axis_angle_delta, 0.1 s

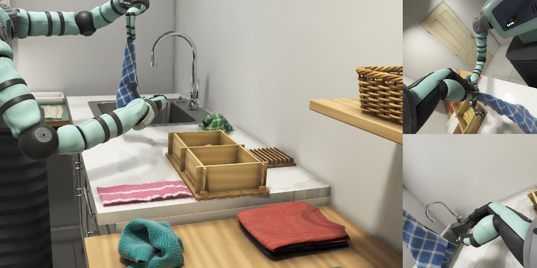R 490 -85 167, -10 99 -4, 100 10 0, 25, tips 12 20 105, 18 58 105, 3 58 105. L 453 36 360, -7 -16 -99, 41 90 -17, 0, tips 12 -36 106, 18 -44 106, 4 -40 106. Base. Camera 167 -1450 443, 33 90 -27, 94 -34 3

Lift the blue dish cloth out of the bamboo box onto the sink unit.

right position: -0.7 -0.2 -0.3; rotation: 0.00 0.01 -1.00 5.5; gripper: 2.5; thumb: 0.1 0.0 -0.1; index: 0.0 0.0 0.0; middle: 0.0 0.1 0.0
left position: 0.0 0.0 0.0; thumb: 0.2 -1.5 -0.5; index: -0.1 0.9 -0.3; middle: 0.0 0.5 -0.3
base: 0.0 0.0 0.0
